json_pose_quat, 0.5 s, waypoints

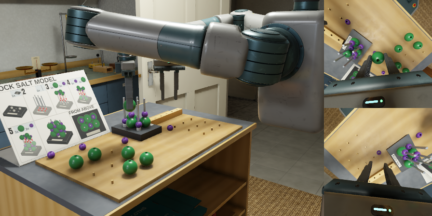R 633 -158 154, 0 1 -100, 71 70 1, 44. L 631 85 176, -1 0 -100, -72 70 0, 46. Base. Camera -219 942 502, 61 -75 -27, -78 -63 -2
{"right": {"position": [0.633, -0.158, 0.154], "rotation": [0.000, 0.384, 0.923, 0.004], "gripper": 0.044}, "left": {"position": [0.631, 0.085, 0.176], "rotation": [0.002, 0.389, -0.921, -0.002], "gripper": 0.046}, "base": [0.000, 0.000, 0.000]}

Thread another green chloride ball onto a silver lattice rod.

{"right": {"position": [0.613, -0.217, 0.115], "rotation": [-0.002, 0.384, 0.923, 0.003]}, "left": {"position": [0.670, -0.002, 0.210], "rotation": [0.000, 0.381, -0.925, 0.001], "gripper": 0.042}}
